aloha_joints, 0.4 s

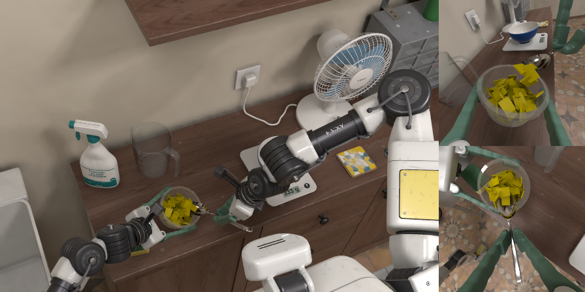R joints 144 28 -121 126 -47 -11 -42, 522 -112 138, 27 27 -92, 71 -71 0, 6. L joints 71 29 -54 102 -40 -16 -150, 609 -25 91, 36 -81 -47, -91 -20 -35, 107. Torso joints 405. Camera -59 254 1349, 52 -30 -80, -42 -91 7
[1.243, 0.514, -0.937, 1.786, -0.690, -0.284, -2.610, 0.87, 2.519, 0.488, -2.119, 2.194, -0.820, -0.199, -0.740, 0.05, 0.405]

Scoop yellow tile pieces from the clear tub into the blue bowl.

[1.237, 0.516, -0.929, 1.772, -0.688, -0.255, -2.599, 0.83, 2.517, 0.489, -2.114, 2.192, -0.814, -0.208, -0.743, 0.00, 0.405]
